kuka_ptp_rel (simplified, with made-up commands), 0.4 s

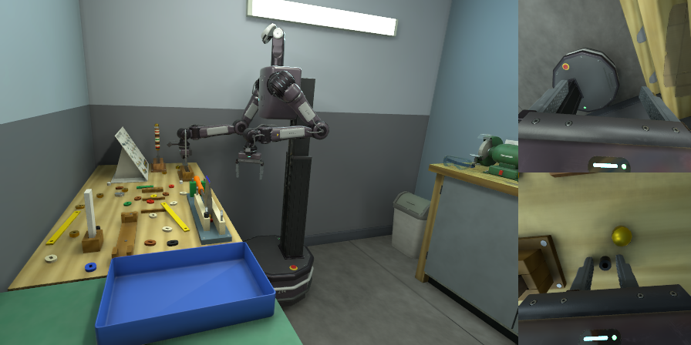R joints 26 -1 -5 61 -22 -86 17, 569 -166 794, 0 0 -100, 15 -99 0, 34. L joints -47 -3 2 135 8 -88 58, 222 240 850, 0 0 -100, 93 -36 0, 110. Torso joints 809. Base. Camera 449 1658 1252, -19 -95 -26, -98 18 5

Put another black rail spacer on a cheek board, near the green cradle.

R: PTP_REL {A1 0.12, A2 0.01, A3 -0.08, A4 -0.27, A5 0.07, A6 0.10, A7 -0.04}
R: GRIP(0.1)
